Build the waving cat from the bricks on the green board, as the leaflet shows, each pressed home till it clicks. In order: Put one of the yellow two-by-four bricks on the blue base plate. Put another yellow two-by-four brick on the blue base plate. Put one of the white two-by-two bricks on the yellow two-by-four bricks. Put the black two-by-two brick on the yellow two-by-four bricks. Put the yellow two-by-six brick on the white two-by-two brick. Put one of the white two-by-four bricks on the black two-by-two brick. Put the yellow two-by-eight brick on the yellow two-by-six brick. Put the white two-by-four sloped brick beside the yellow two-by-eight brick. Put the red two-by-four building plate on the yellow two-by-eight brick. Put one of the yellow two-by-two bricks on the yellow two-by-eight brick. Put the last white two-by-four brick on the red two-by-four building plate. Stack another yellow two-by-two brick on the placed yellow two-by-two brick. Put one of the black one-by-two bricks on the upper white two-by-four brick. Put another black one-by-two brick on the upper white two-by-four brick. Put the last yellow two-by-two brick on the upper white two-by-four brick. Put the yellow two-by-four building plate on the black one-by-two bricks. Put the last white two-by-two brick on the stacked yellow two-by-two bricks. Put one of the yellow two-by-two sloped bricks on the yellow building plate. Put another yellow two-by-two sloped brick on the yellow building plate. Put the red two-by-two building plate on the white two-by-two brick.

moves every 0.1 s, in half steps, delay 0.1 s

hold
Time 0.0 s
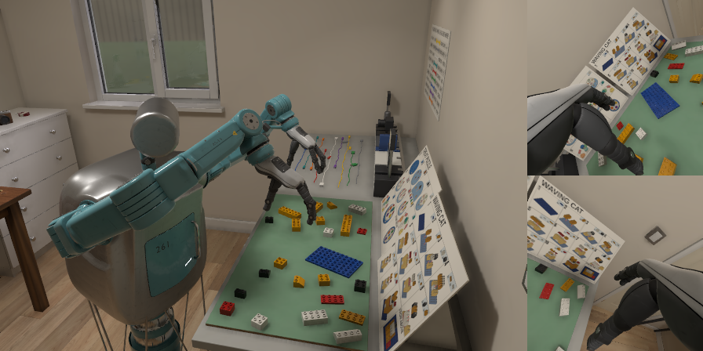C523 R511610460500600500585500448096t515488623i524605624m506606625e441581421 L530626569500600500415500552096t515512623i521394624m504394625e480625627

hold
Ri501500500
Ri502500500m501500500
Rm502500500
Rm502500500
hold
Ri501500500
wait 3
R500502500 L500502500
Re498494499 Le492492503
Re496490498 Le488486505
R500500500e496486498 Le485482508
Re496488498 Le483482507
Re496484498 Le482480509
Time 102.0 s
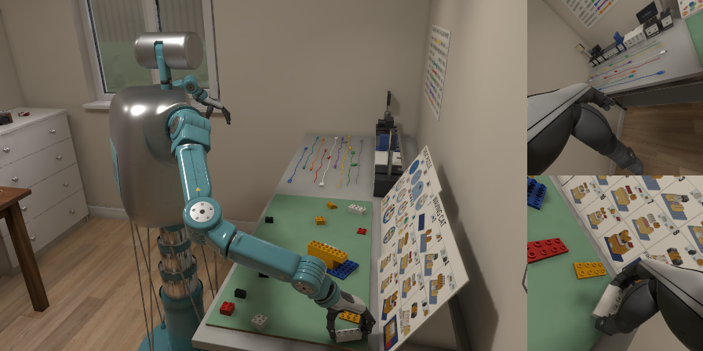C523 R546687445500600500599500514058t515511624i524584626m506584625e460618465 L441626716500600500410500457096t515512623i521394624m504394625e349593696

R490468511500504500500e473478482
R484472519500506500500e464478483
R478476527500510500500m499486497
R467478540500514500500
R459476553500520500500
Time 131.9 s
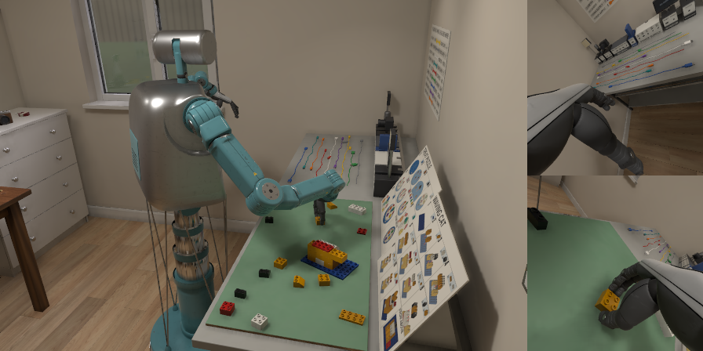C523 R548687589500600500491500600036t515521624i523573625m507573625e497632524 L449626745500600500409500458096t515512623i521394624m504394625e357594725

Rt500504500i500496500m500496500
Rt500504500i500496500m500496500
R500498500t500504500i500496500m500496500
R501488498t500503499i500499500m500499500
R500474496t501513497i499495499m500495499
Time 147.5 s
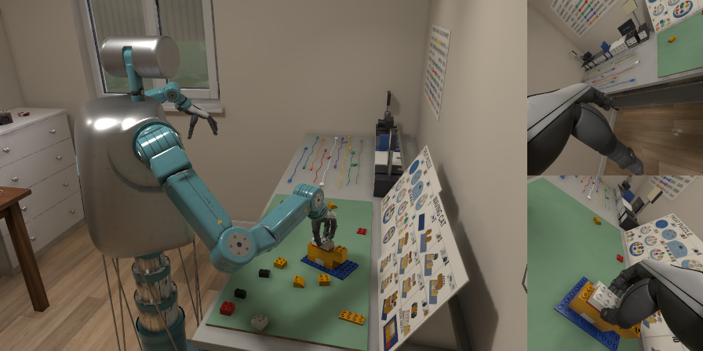C523 R542670523499600501568500574025t515526624i524566625m507567624e478631452 L429626674500600500410500457096t515512623i521394624m504394625e338594653

R498504499
R498502499
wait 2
R500502500t501513497i499494499m499494498
R500500500t500499500i500499500m500499500
Ri500501500m500501500
Rt500499500i500501500m500501500
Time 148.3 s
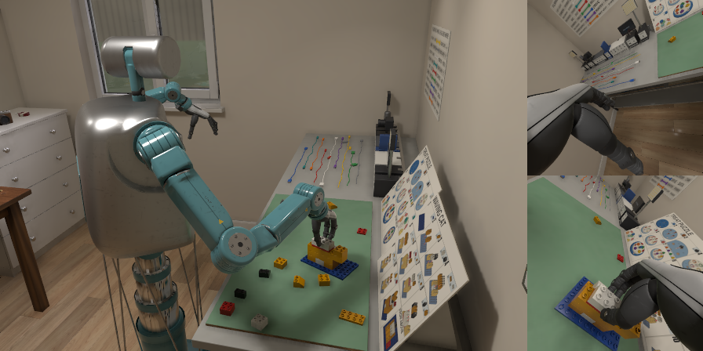C523 R542670523499600500568501574028t515524624i524567625m507568625e479631452 L430626674500600500410500457096t515512623i521394624m504394625e338594654

R498500499t500499500i500502500m500502500
R498496499t500498500i500503500m500503500
R501480498t500495500i500506500m500506500
R500464500
R491464500501498498500
R476474499500496500500t500498500i500502500m500502500
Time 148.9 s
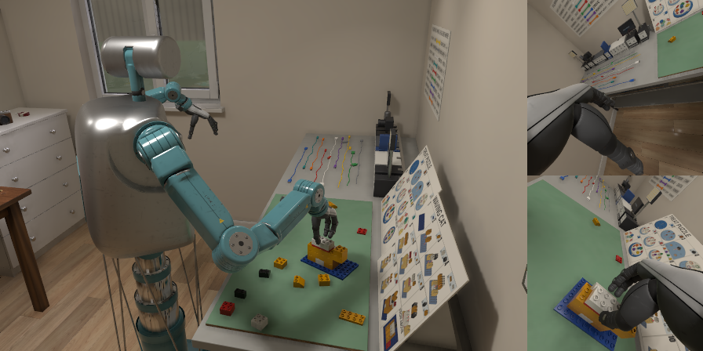C523 R541666523498600500568501574039t515520624i524574625m507574625e480630451 L430626674500600500410500457096t515512623i521394624m504394625e338594654

R444486497500492500500t500497500i500503500m500503500
R412498497500488500500
R393512497500484500500
R387522499500484500500
R405532498500486500500
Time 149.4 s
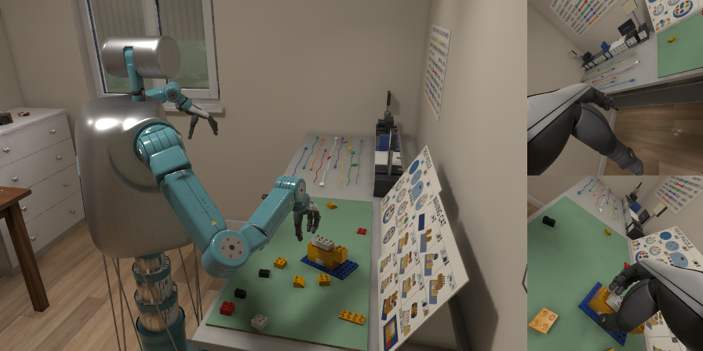C523 R525663522499600500561500579046t515517624i524577625m507578625e473629443 L430626674500600500410500457096t515512623i521394624m504394625e338594654

R432538498500490500500
R458544500500494500500
R473548500500496500500
R484546501
R492540498
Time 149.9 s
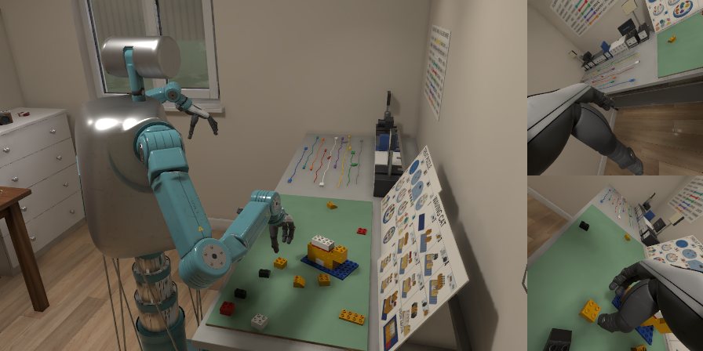C523 R508673522500600500555500584046t515516624i524577625m507578625e463630437 L430626674500600500410500457096t515512623i521394624m504394625e338594654

R498524499
R500510500
hold
hold
R502516501
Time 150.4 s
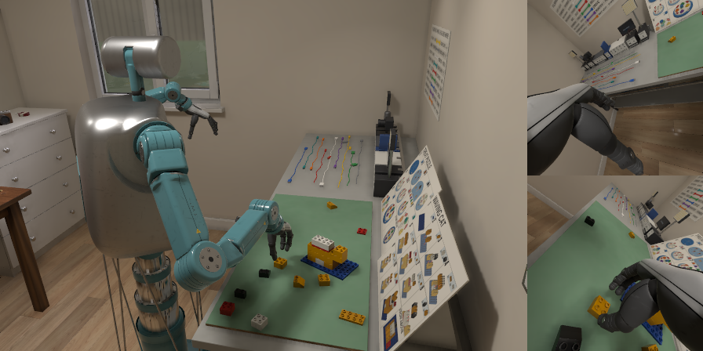C523 R507679522500600500555500584046t515516624i524577625m507578625e461631438 L430626674500600500410500457096t515512623i521394624m504394625e338594654

R503532499
R503538499
R503534499t501503500i500497500m500498500
R500522500t501506500i500495500m500496500
R500510500i500495500m500496500
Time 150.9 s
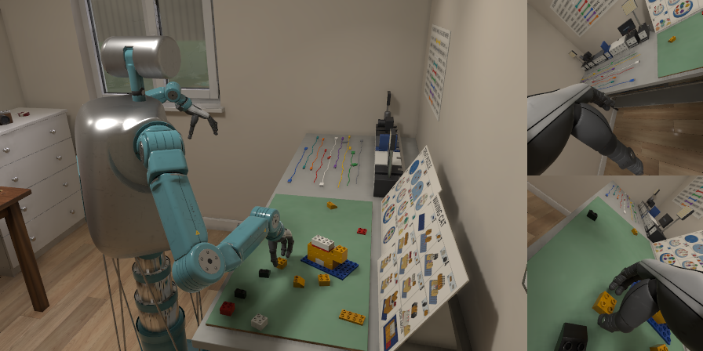C523 R508686522500600500555500584045t515517624i524577625m507577625e460633439 L430626674500600500410500457096t515512623i521394624m504394625e338594654

Ri500495500m500496500
Rt500503500i500495500m500496500
R500500500t500503500i500495500m500496500
Rt500503500i500495500m500496500
Rt500503500i500495500m500496500
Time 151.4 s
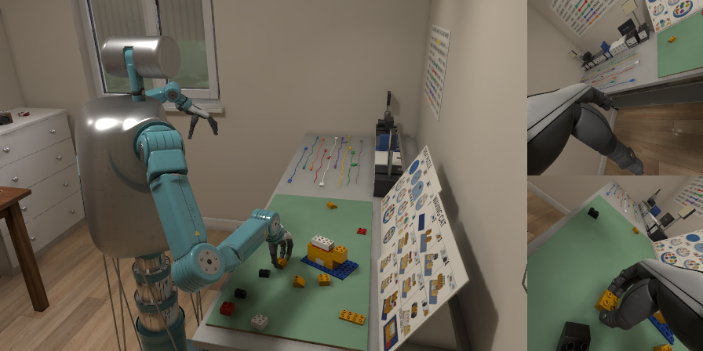C523 R508687522500600500555500584031t516523624i524569625m507571625e459634439 L430626674500600500410500457096t515512623i521394624m504394625e338594654

R500498500t500499500i499500500m500496500
R500482500m500496500
R500462500t500510498i499494498m499497499
R504442500t501522494i499489497m499494497
R515430496500502500500t502529491i499485496m499490496
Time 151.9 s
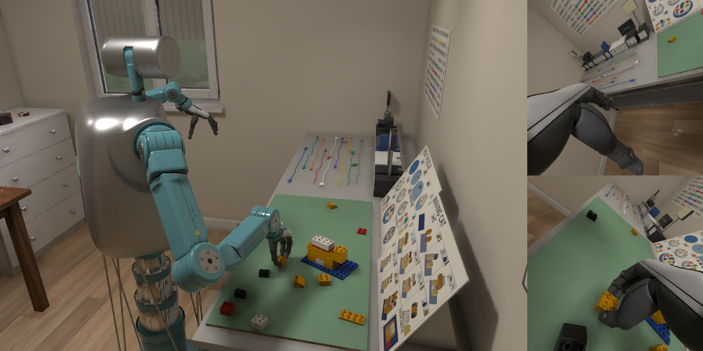C523 R508683522500600500555500584029t515523624i523567625m507567625e460633438 L430626674500600500410500457096t515512623i521394624m504394625e338594654

R545426491500504500500m500489496
R577430484500508500500t503526492e546478507
R602440478500510500500
R612450476500510500500m499488495
R614454475500512500500
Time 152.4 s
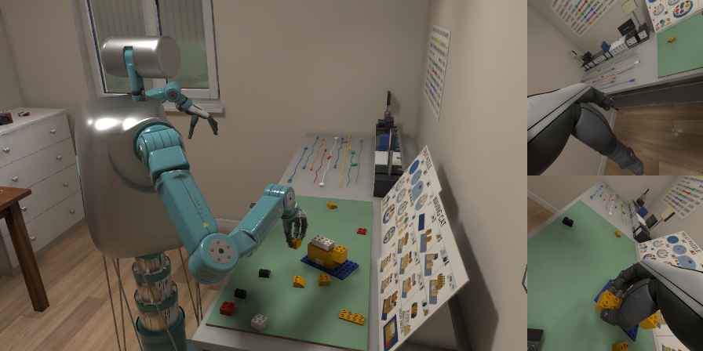C523 R522666519500600500559500581026t515526624i524566625m507567625e470627439 L430626674500600500410500457096t515512623i521394624m504394625e338593653

R612458475500512500500
R603468476500510500500
R587482482500508500500
R557504488498506499500
R532526493499504497500
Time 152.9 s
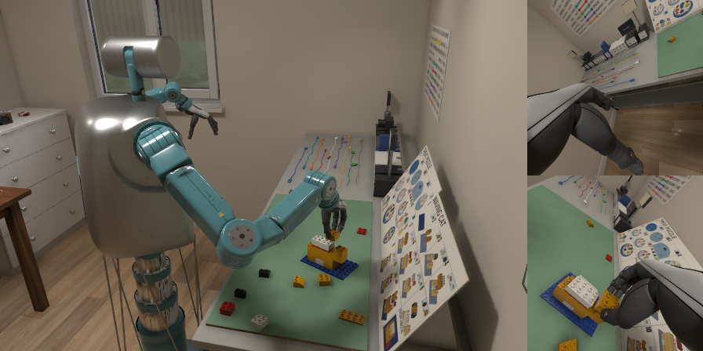C523 R549657513499600500566500575026t515525624i524566625m507567625e483622447 L430626674500600500410500457096t515512623i521394624m504394625e338593653

R512538497t504526491
R503538499
R498526499
hold
R500500500t504526492i497485495
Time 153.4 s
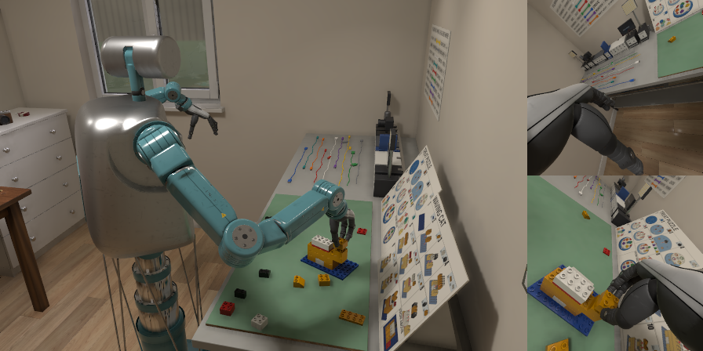C523 R553664512500600500567500574025t515526624i524566626m507567625e483625449 L430626674500600500410500457096t515512623i521394624m504394625e338594653

hold
hold
R502498501504504502500
R502498501506506505500
R502500501505506504500
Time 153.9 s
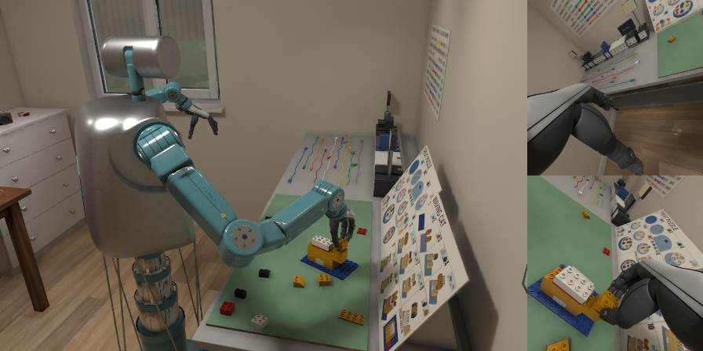C523 R554664512500600501568500574026t516525624i523566625m507566624e483625449 L430626674500600500410500457096t515512623i521394624m504394625e338593653

R500504500
R500506500
R500506500t503526491m499490496
R500506500
R500508500
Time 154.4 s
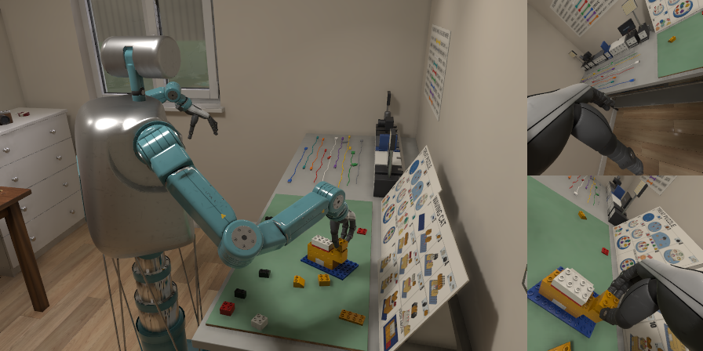C523 R554665513498600503570499572026t516525624i523566625m506566624e483625449 L430626674500600500410500457096t515512623i521394624m504394625e338593653

R500510500
R500512500
R500516500
R498520499500500500500
R498520499
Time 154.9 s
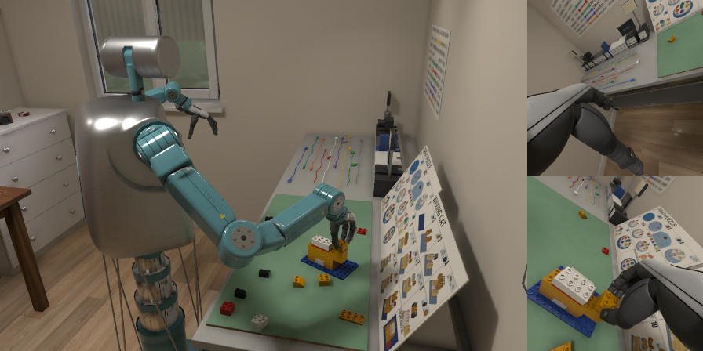C523 R554666513498600503570499572025t515525624i523565625m506566624e482626450 L430626674500600500410500457096t515512623i521394624m504394625e338593653

hold
R500508500
R500504500
R500502500
hold
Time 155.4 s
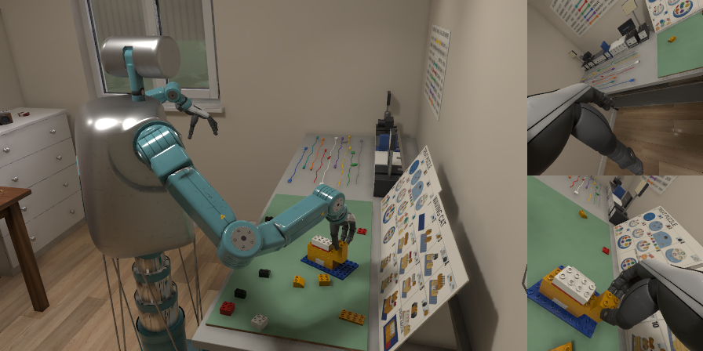C523 R554666513498600503569499572026t515525624i523565625m506566624e482626450 L430626674500600500410500457096t515512623i521394624m504394625e338594653

hold
R500502500t502514497i499493498m500495499
R500500500t500499500i500499500m500499500
Ri500501500m500501500
R500500500t500499500i500501500m500501500
Rt500499500i500502500m500502500
R499496497t500498500i500503500m500503500
R501482498t500495500i500508500m500507500
R499466502i500506500
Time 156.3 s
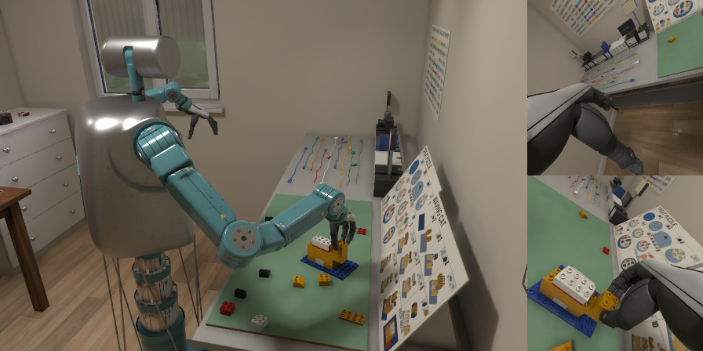C523 R554666512498600503569499572033t515522624i523570626m506570625e482626449 L430626674500600500410500457096t515512623i521394624m504394625e338594653

R497464507500498500500t500498500m500503500
R490474515500496500500t500504500i500496500m500497500
R475488537500492500500t500506500i500495500m500496500
R459500562500486500500m500496500
R445514585500480500500t501504500m500499500
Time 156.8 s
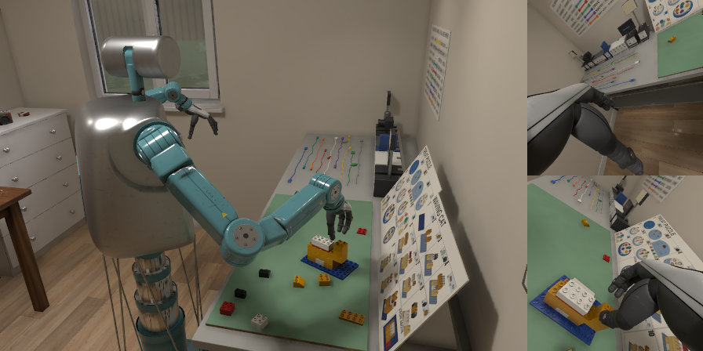C523 R550659518498600503566499575033t515523624i523571626m506572625e484624450 L430626674500600500410500457096t515512623i521394624m504394625e338593654

R437520598500476500500t501511498i500494499m500495499
R432524603499476497500t500501500i500498500m500499500
R432524603499476497500t500498500i500501500
R430524604500476500500
R430524604500476500500
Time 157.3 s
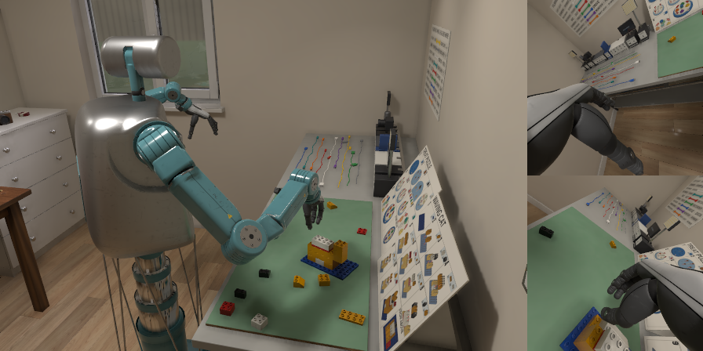C523 R531665546499600502548499588028t515526624i523569625m506569625e484633464 L430626674500600500410500457096t515512623i521394624m504394625e338593654

R432524603500476500500
R432524603500476500500
R432524603500476500500
R432524603501476498500
R433524601499476497500
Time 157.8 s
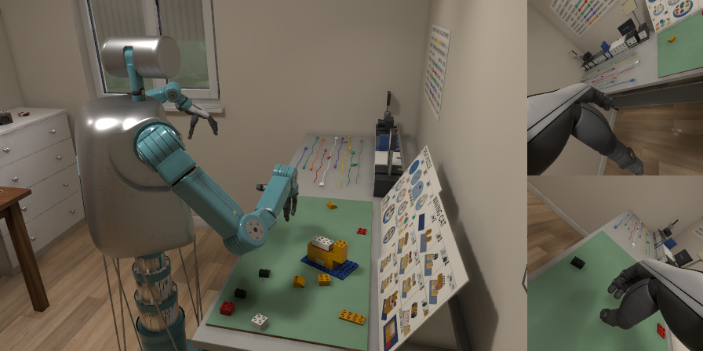C523 R515671570499600501530500596029t515525624i523570625m506569625e484637479 L430626674500600500410500457096t515512623i521394624m504394625e338593654

R435522597498476499500
R445522582500480500500
R458520564502486501500
R470518543500490500500
R481516531500492500500
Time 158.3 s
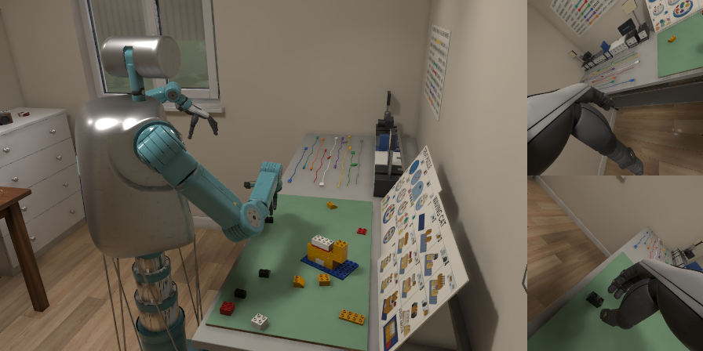C523 R501677591499600500513500599029t515525624i523570625m506569625e481638498 L430626674500600500410500457096t515512623i521394624m504394625e338593654

R489510517
hold
hold
hold
hold
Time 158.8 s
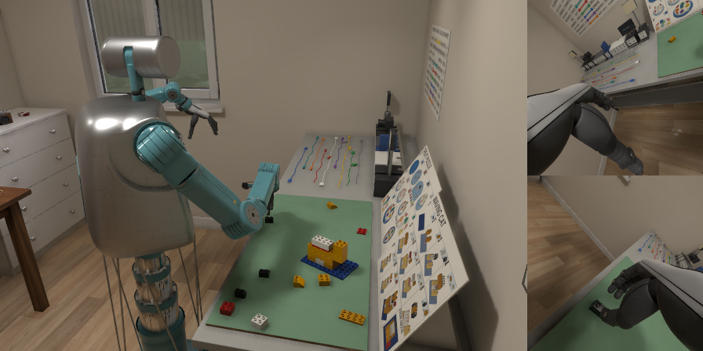C523 R499679594500600500510500600029t515525624i523570625m506569625e480638502 L430626674500600500410500457096t515512623i521394624m504394625e338593654

R503518499
R504534497501502498500
R501540498
R501534498t500501500i500497500m500498500
R500522500t500503500i500495500m500496500
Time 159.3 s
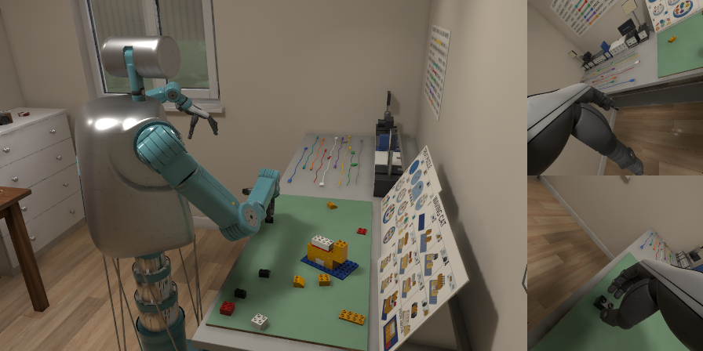C523 R500686594500600500511500599029t515525624i523569625m506569625e478640501 L430626674500600500410500457096t515512623i521394624m504394625e338593653

R502510501i500495500
Rt500503500i500495500m500496500
Rt500503500i500495500m500496500
Ri500495500m500496500
Rt500503501i500495500m500496501
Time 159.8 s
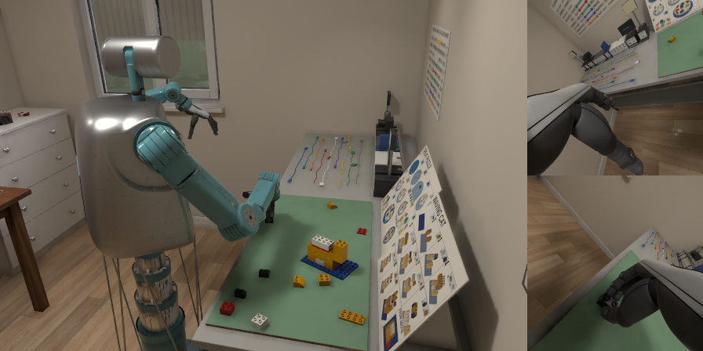C523 R500687594500600500511500599018t515529624i523562626m506563625e478640501 L430626674500600500410500457096t515512623i521394624m504394625e338593653

Rt500503501i500495500m500496501
R500498500t500504500i500494500m500495500
R501484498t500500499i500499500m500494500
R502470496t500507498i500496498m500497498
R505464489500496500500t501518495i498492497m500494497
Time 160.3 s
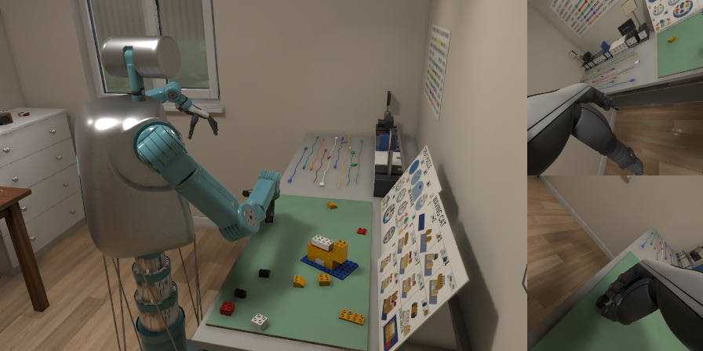C523 R500685594500600500511500599013t515529625i524557626m506558626e478640501 L430626674500600500410500457096t515512623i521394624m504394625e338594653

R511468477500490500500t502528490i498488495m499490494
R526468451499480502500t503529489i497486495m499488494
R542468427499470502500i497485494m499487493
R553466410500464500500
R554468402500460500500
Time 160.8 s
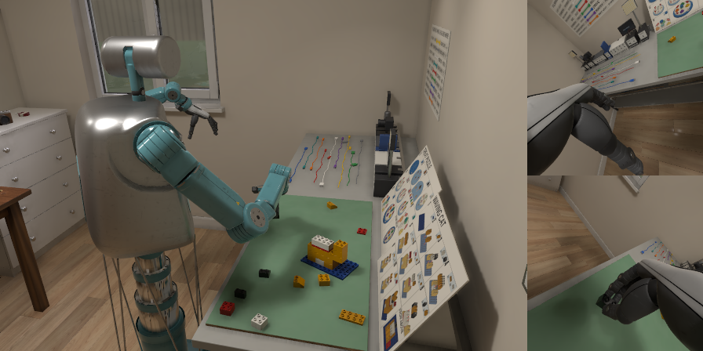C523 R506676582500600500494500600009t515533624i524557626m506558625e484636493 L430626674500600500410500457096t515512623i521394624m504394625e338594653

R556468398500458500500
R556468398499458502500
R559468397499458502500
R559468397499458502500
R557470396500458500500
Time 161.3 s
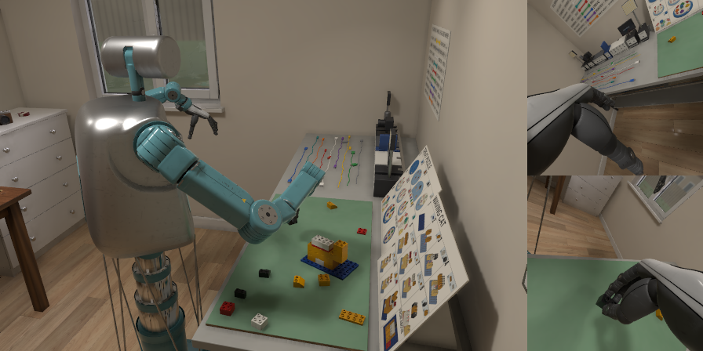C523 R521668556500600500458500591009t515533624i524557626m506558625e493627478 L430626674500600500410500457096t515512623i521394624m504394625e338594653

R558468399500460500500
R553472404498462499500
R548474414498464499500
R537484433497472501500
R526494455497480501500
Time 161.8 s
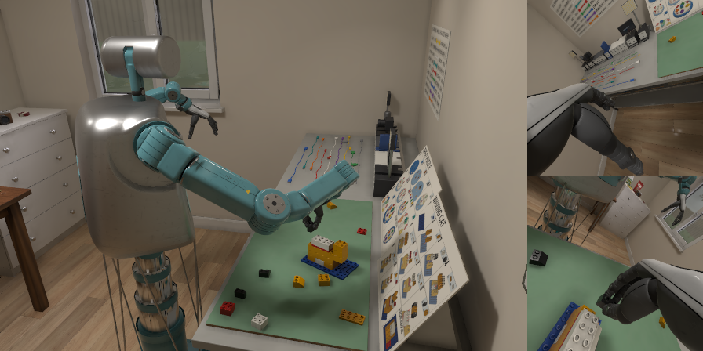C523 R535660531500600501430499572009t515533624i524557626m506558625e499617472 L430626674500600500410500457096t515512623i521394624m504394625e338594653

R513510477
R503520493
R498518499t504528489m499488494
R499508502
hold
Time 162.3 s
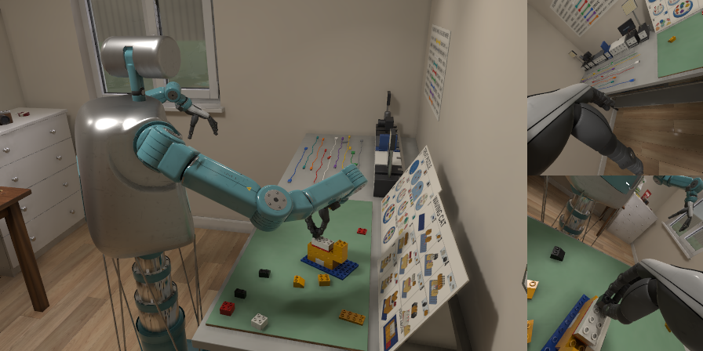C523 R537663527500600500426500567009t515533624i524557626m506558625e501615473 L430626674500600500410500457096t515512623i521394624m504394625e338593653

hold
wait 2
R501498503497504501500
R499498506496506503500
hold
R499502502497502501500
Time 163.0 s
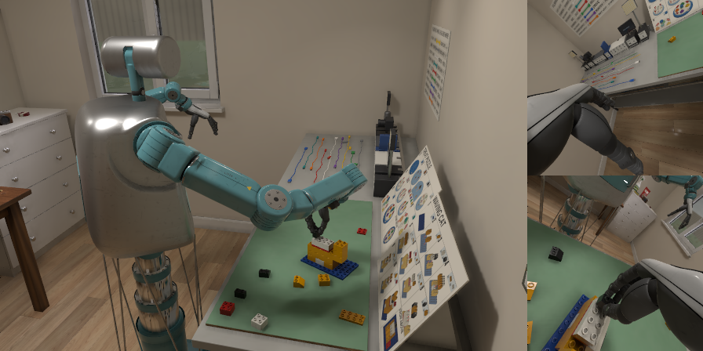C523 R537662528499600498428500569009t515533624i524557626m506558625e501615474 L430626674500600500410500457096t515512623i521394624m504394625e338593653

R500504500
R500506500
R500508500
R500508500
R500510500
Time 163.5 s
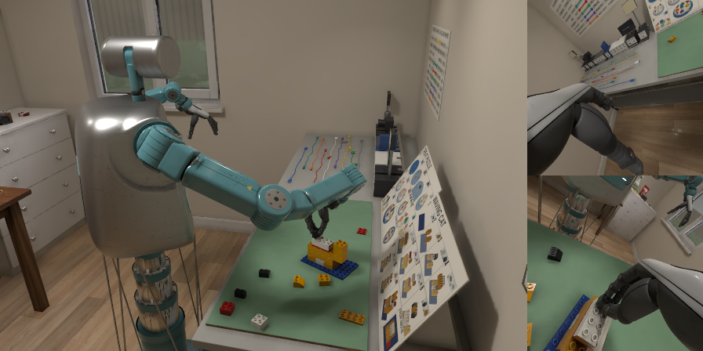C523 R537664528499600497428501570009t515533624i524557626m506558625e501615475 L430626674500600500410500457096t515512623i521394624m504394625e338593653

R500512500t505528489i496484493
R500514500
R500512500
hold
hold
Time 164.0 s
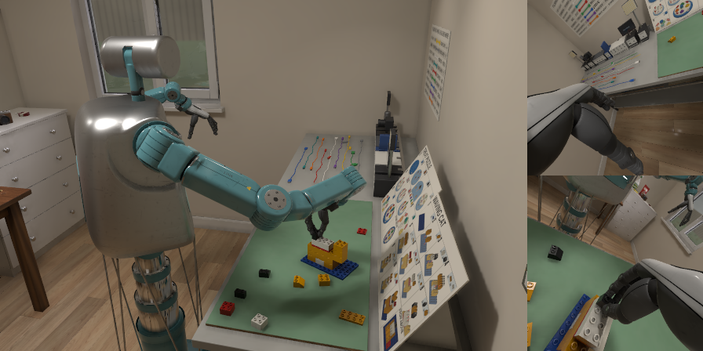C523 R537665528499600497428501570009t515533624i523557626m506558625e501616475 L430626674500600500410500457096t515512623i521394624m504394625e338593653

R500508500
R500504500
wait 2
R500502500t502515495i499492497m500494497
R500500500t500501500i500499500m500499500
Rt500499500i500501500m500501500
Rt500499500i499501500m500501500
Rt500499500i499502500m500502500
R500498500t500498500i500503500m500503500
R498486499t500494499i500509499m500507499
R495474496502502501500t500499500i501504500m500502500
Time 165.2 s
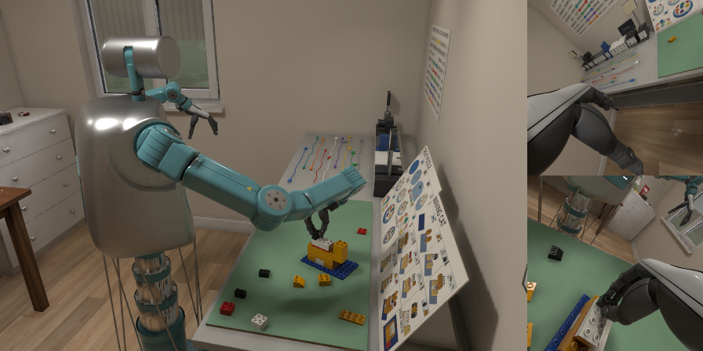C523 R537664528498600497428501570017t515529625i523560626m506561625e501616475 L430626674500600500410500457096t515512623i521394624m504394625e338594653

R489478490501508498500t500495500i501507500m500506500
R479490483501514498500t500498500m500505500
R465502476500520500500
R453510468500526500500
R440518458500534500500
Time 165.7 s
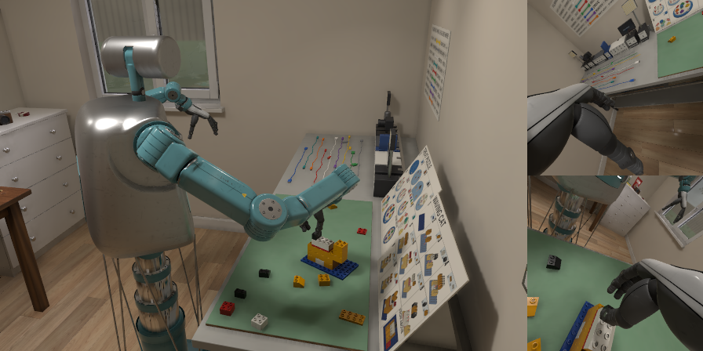C523 R531661524499600498437501577029t515525624i524569626m506569625e497617466 L430626674500600500410500457096t515512623i521394624m504394625e338593653

R432520452502538501500
R441516460502532501500
R458512473502522501500
R479506488500510500500
R493502497500504500500
